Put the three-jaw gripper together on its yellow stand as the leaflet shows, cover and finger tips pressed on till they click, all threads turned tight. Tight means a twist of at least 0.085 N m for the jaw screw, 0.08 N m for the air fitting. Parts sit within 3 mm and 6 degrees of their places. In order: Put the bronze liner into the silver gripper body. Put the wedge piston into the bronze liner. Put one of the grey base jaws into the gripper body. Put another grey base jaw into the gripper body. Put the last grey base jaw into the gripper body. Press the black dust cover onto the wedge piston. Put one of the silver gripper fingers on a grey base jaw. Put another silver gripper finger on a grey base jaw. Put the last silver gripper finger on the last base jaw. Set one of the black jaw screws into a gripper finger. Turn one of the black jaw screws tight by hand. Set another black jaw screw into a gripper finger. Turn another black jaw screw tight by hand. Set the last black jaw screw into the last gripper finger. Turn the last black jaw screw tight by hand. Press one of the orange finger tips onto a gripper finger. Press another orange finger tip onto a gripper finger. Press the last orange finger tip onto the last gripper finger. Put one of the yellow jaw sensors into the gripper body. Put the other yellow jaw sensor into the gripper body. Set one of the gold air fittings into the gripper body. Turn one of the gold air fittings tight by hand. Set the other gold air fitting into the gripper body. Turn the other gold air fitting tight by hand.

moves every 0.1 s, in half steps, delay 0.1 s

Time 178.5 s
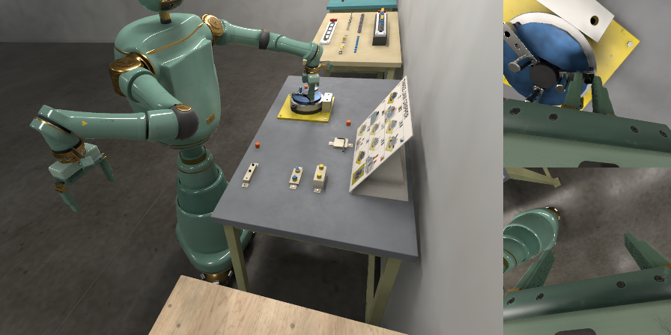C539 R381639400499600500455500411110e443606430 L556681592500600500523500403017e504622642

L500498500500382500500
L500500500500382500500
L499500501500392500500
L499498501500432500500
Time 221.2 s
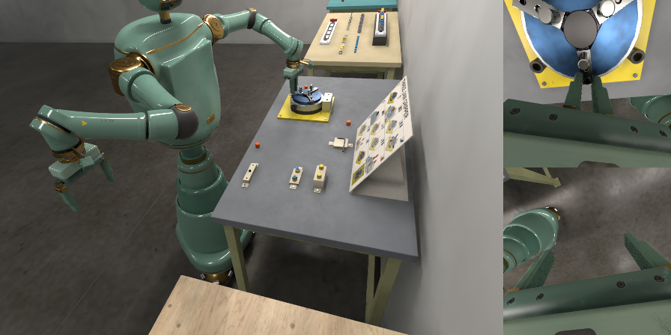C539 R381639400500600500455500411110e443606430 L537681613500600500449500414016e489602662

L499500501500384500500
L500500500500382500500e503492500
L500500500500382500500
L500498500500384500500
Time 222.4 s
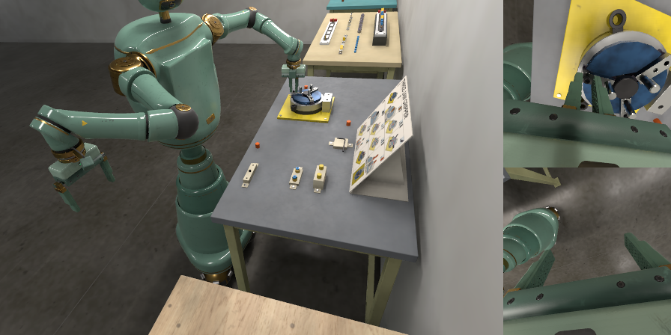C539 R381639400500600500455500411110e443606431 L537681613500600500596500472016e490601662

L500500500500616500500
L500500500500616500500
L500500500500616500500
L500500500500618500500
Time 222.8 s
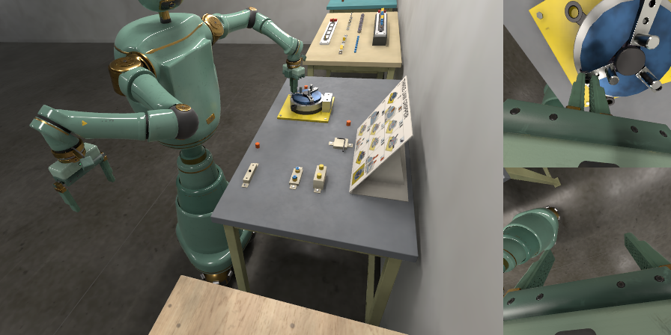C539 R381639400500600500455500411110e443606431 L537681613500600500540500408009e490602662

L499500499500618500500
L499500499499616501500
L497500500499616501500
L499500499500618500500
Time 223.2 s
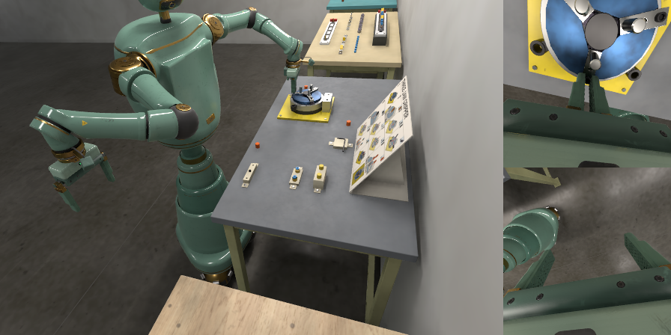C539 R381639400499600500455500411110e443606431 L537681613500600500453500412009e489602662

L499500499500618500500
L499498499499616501500
L499498499499616501500
L499498499500618500500
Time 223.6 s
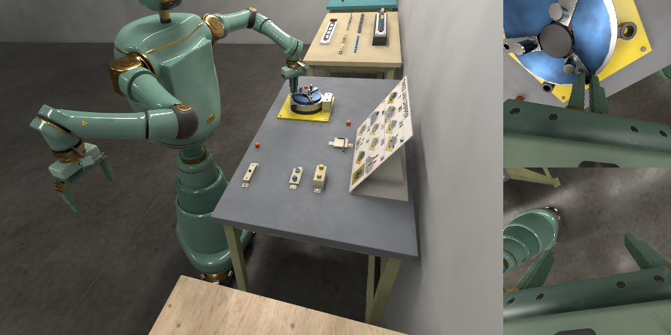C539 R381639400499600500455500411110e443606431 L537681613500600500402500482009e489602662

L499498499500618500500
L499498499499616501500
L499498499499616501500
L499500499499618499500
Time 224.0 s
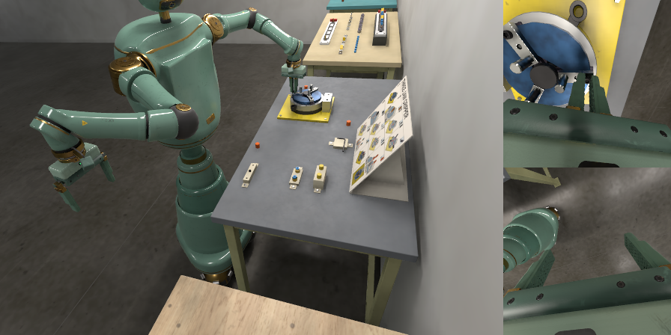C539 R381639400499600500455500411110e443606431 L537681613500600500418499557009e489602662

L499498499499618499500
L499498499499616501500
L499498499499616501500
L499498499499618499500
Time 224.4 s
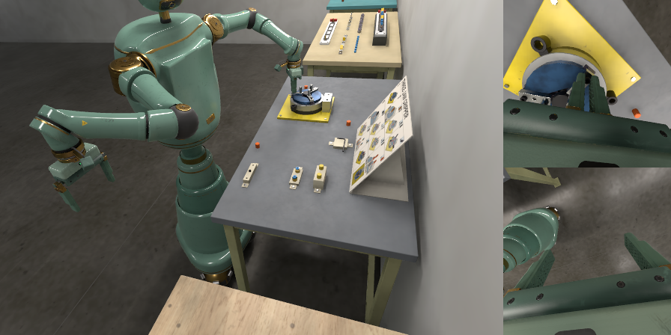C539 R381639400499600500455500411110e443606431 L537681613499600500504500600009e489602662

L499498499499618499500
L500498500499600501510
L500498500499516501507
L500498500500428500500
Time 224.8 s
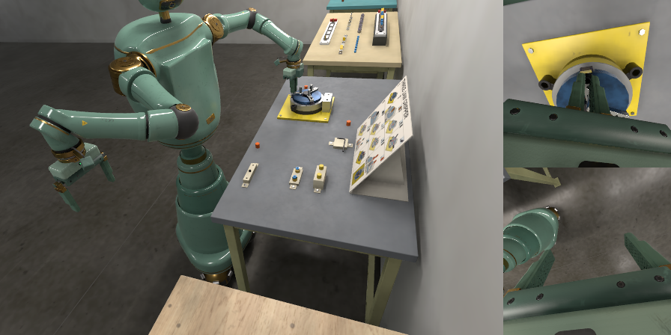C539 R381639400500600500455500411110e443606431 L537681613500600500571500571019e489602662

L499500501501390499500
L499500501500384500500
L499500501500382500500
L500500500500382500500
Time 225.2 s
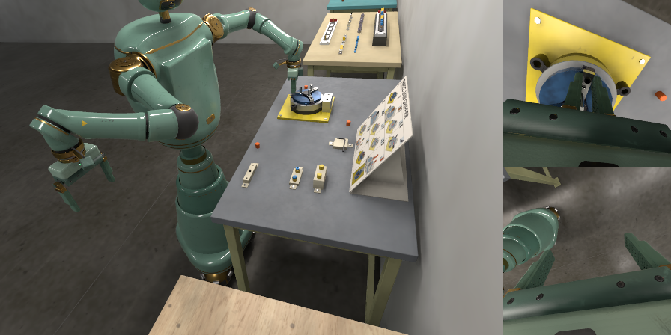C539 R381639400500600500455500411110e443606431 L537681613500600500497500600016e489602662

L500500500500384500500
L500498500501384501500
L500498500501382501500
L500500500501382499500
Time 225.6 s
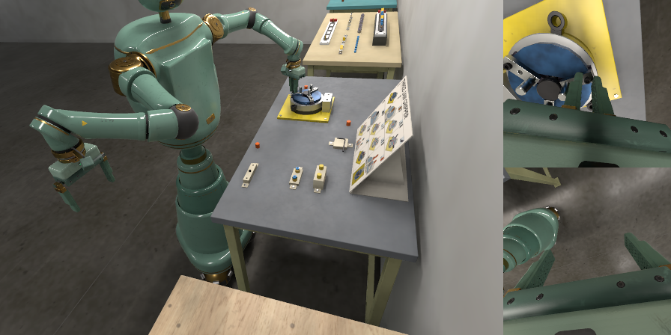C539 R381639400500600500455500411110e443606431 L537681613500600500428500569016e489602662

L499500501501384499500
L497500500500384500500
L499498499500384500500
L500498500500384500500
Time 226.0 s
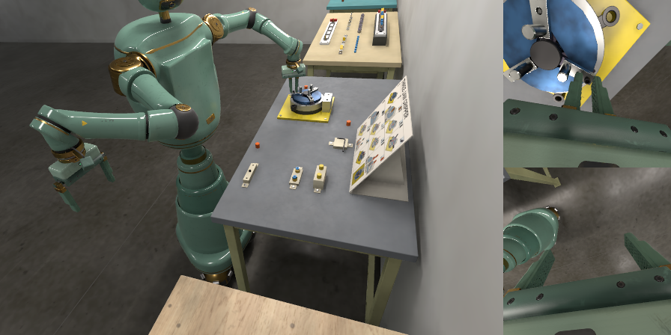C539 R381639400500600500455500411110e443606431 L537681613500600500403500475016e489602662

L500500500500382500500
L499500501500382500500
L499500501500382500500
L500500500500384500500
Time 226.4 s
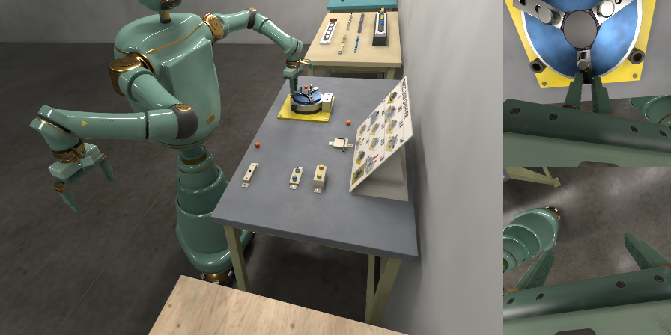C539 R381639400500600500455500411110e443606431 L537681613500600500459500409016e489602662

L500500500500384500500e504496498
L500498500500384500500
L500496500500382500500
L500500500500382500500
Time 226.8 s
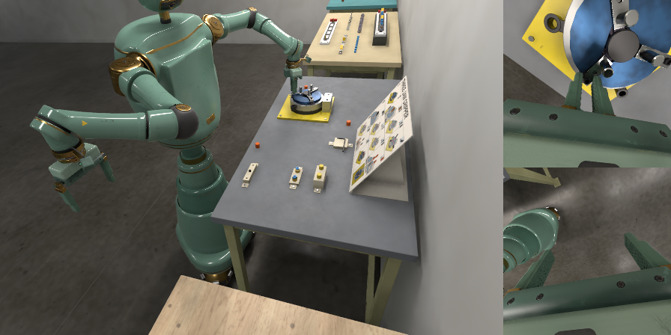C539 R381639400500600500455500411110e443606430 L537681613500600500535500406016e490602662

L500500500500384500500
L500498500501392499500
L500498500501432499500
hold
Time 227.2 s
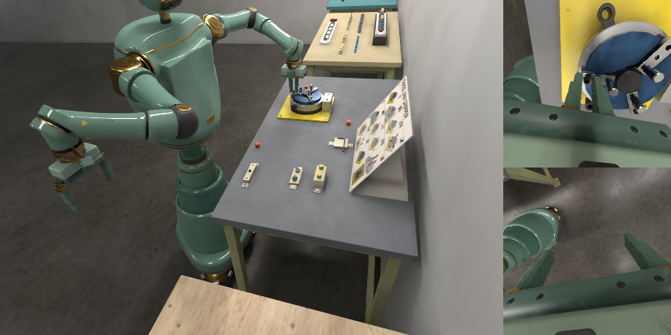C539 R381639400500600500455500411110e443606430 L537681613500600501596500473016e490602662

hold
L499500501500500500500
hold
L499500499500508500484
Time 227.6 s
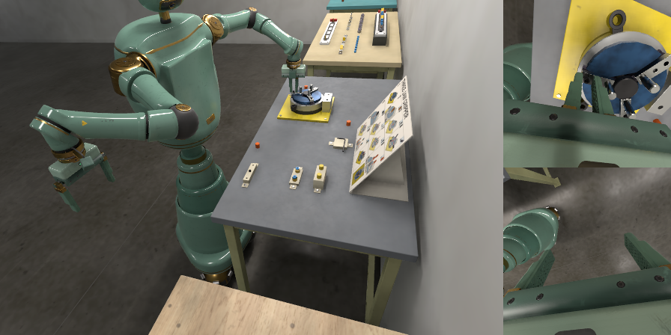C539 R381639400500600500455500411110e443606430 L537681613500600501597500477016e490602662

L499500499500550500500
L500498500500594500500
L500498500499614501500
L500500500499618501500
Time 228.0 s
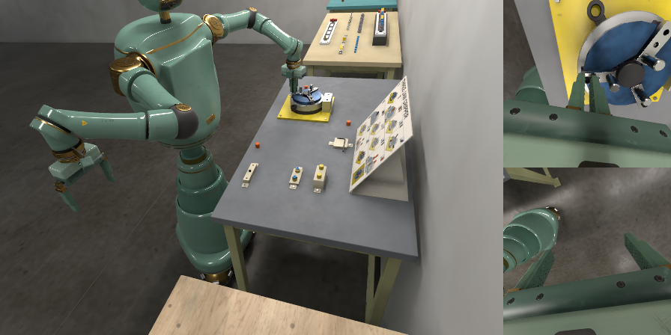C539 R381639400500600500455500411110e443606430 L537681613500600500568500426009e490602662

L500500500499618499500
L500498500499616499500
L500498500500616500500
L500498500500618500500
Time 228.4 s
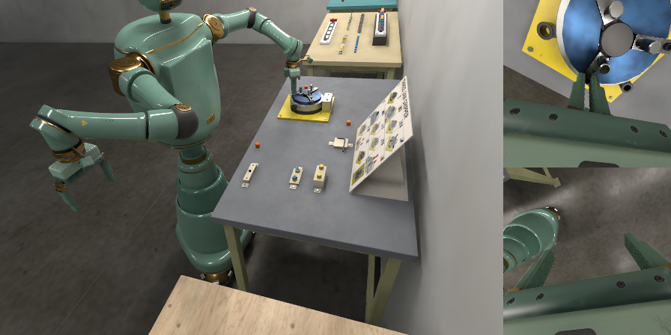C539 R381639400500600500455500411110e443606430 L537681613500600500496500400009e489602662

L499498499500618500500
L499498499500616500500
L499498499500616500500
L499498499500618500500
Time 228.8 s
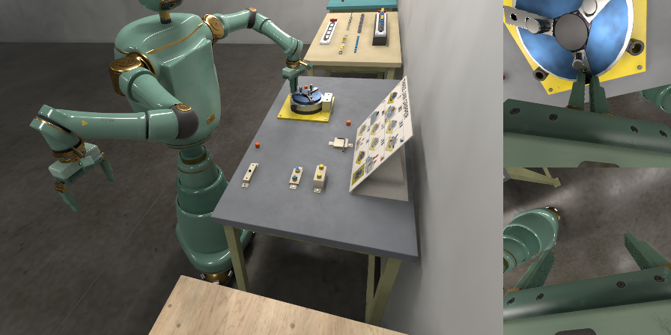C539 R381639400499600500455500411110e443606430 L537681613500600500419500441009e489602662

L499498499500618500500
L499498499499616501500
L497498500499616501500
L497498500500616500500
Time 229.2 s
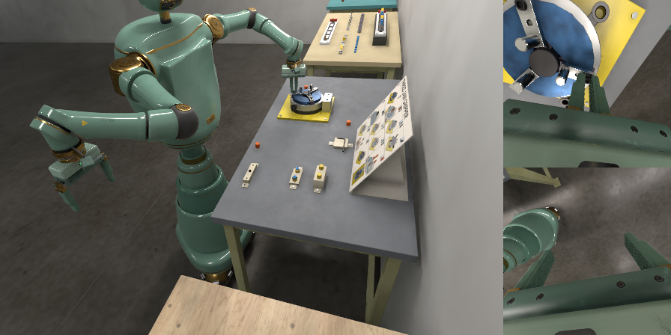C539 R381639400499600500455500411110e443606430 L537681613500600500407500537009e489602662

L499498499500618500500
L499498499500618500500
L499498499497616500500
L499498499499616501500
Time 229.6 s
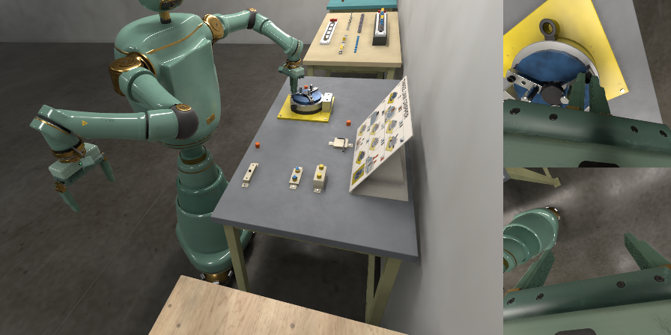C539 R381639400499600500455500411110e443606430 L537681613500600500471500596009e489602662

L499498499500618500500
L499498499499618499500
L500498500497618500500e501490501
L500498500499600501510
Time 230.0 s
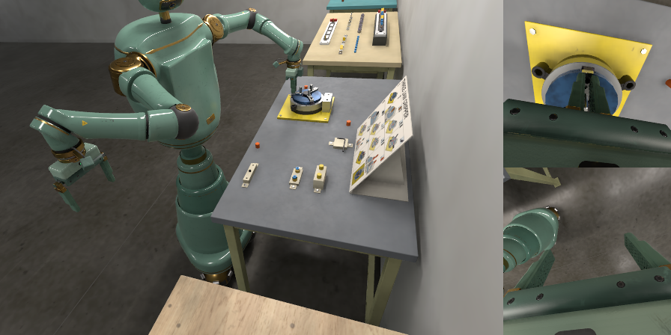C539 R381639400500600500455500411110e443606430 L537681613500600500557500582009e489602662

L500498500500516500507
L497498500500428500500
L499498501500390500500
L500500500501382499500
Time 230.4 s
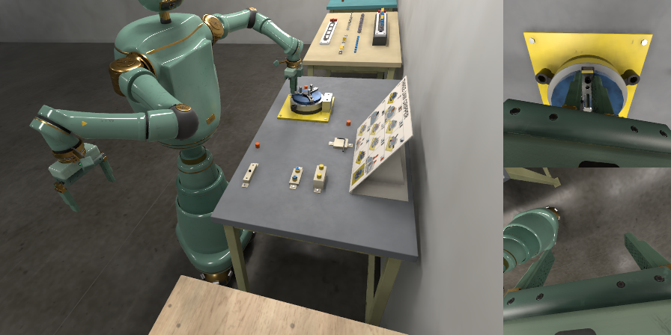C539 R381639400500600500455500411110e443606430 L537681613500600500530500595016e489602662

L500500500501382499500
L500500500500384500500
L500498500500384500500
L500498500500382500500
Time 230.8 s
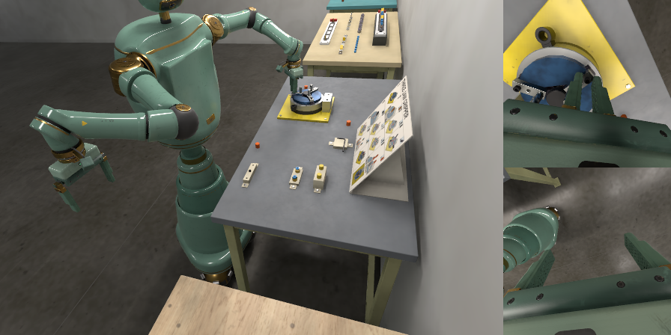C539 R381639400500600500455500411110e443606430 L537681613500600500444500583016e489602662

L499500501500384500500
L499500501500384500500
L500500500501382501500
L500500500501382501500
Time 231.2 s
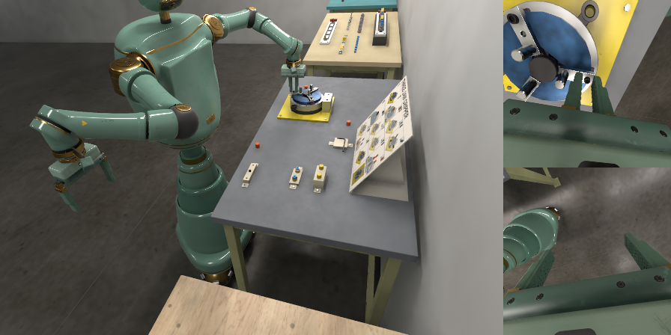C539 R381639400500600500455500411110e443606430 L537681613500600500402500519016e489601662

L500500500500384500500
L497498500500384500500
L497498500500384500500
L500500500500384500500
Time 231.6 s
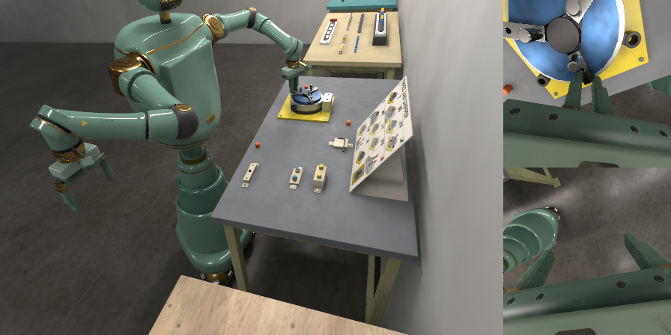C539 R381639400500600500455500411110e443606430 L537681613500600500431500428016e489602662

L500500500500382500500
L500500500500382500500
L500498500500382500500
L500498500500382500500
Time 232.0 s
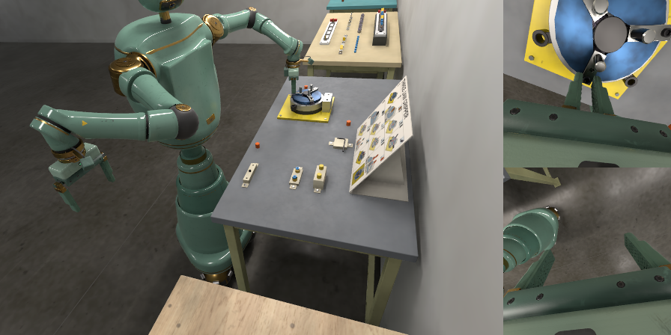C539 R381639400500600500455500411110e443606430 L537681613500600500514500401016e489602662

L500500500500384500500
L500500500500384500500
L500498500500384500500
L499498501500390500500
